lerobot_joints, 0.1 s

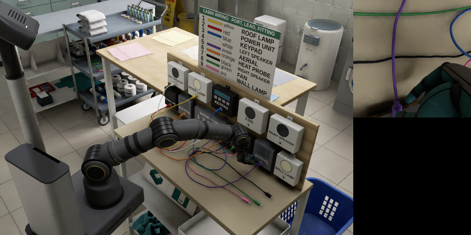R joints 56 56 26 63 -8 41 -149, 549 -391 74, 54 -62 -58, 5 70 -71, 8, tips 13 25 104, 13 54 105, 6 37 62. Torso joints 574. Base. Camera -546 -762 1054, 68 48 -56, 57 -82 -1
{"j1.pos": 55.7, "j2.pos": 55.8, "j3.pos": 26.3, "j4.pos": 62.6, "j5.pos": -8.5, "j6.pos": 41.5, "j7.pos": -149.0, "grip.pos": 10, "thumb_x.pos": 13.2, "thumb_y.pos": 24.9, "thumb_z.pos": 104.1, "index_x.pos": 12.7, "index_y.pos": 53.8, "index_z.pos": 105.3, "middle_x.pos": 5.6, "middle_y.pos": 36.6, "middle_z.pos": 62.1, "t1.pos": 574.3, "forward.pos": 0.0, "left.pos": 0.0, "turn_left.pos": 0.0}

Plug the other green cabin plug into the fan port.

{"j1.pos": 60.9, "j2.pos": 46.4, "j3.pos": 26.7, "j4.pos": 77.7, "j5.pos": -3.2, "j6.pos": 30.2, "j7.pos": -140.3, "grip.pos": 9, "thumb_x.pos": 14.0, "thumb_y.pos": 24.8, "thumb_z.pos": 104.0, "index_x.pos": 12.5, "index_y.pos": 53.7, "index_z.pos": 105.3, "middle_x.pos": 5.5, "middle_y.pos": 36.6, "middle_z.pos": 62.3, "t1.pos": 574.2, "forward.pos": 0.1, "left.pos": -0.1, "turn_left.pos": 0.0}
